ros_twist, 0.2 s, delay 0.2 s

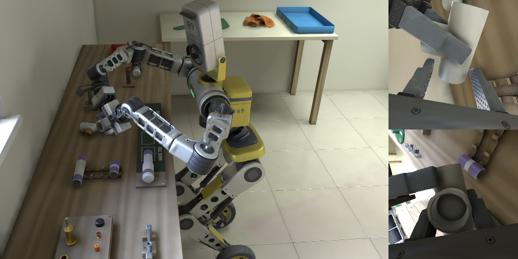R 460 143 170, -15 74 -66, 44 -54 -71, 41. L 481 174 178, 50 -61 -62, -39 48 -79, 55. Base. Camera 427 1507 953, -18 -83 -52, -98 20 2

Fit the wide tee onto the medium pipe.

right_twist: {linear: {x: -0.032, y: -0.011, z: -0.029}, angular: {x: -0.12, y: -0.19, z: 0.22}}
right_gripper: {position: 0.031}
left_twist: {linear: {x: -0.022, y: 0.052, z: -0.020}, angular: {x: 0.23, y: 0.40, z: 0.39}}
left_gripper: {position: 0.055}
cmd_vel: {linear: {x: 0.000, y: 0.000}, angular: {z: 0.00}}
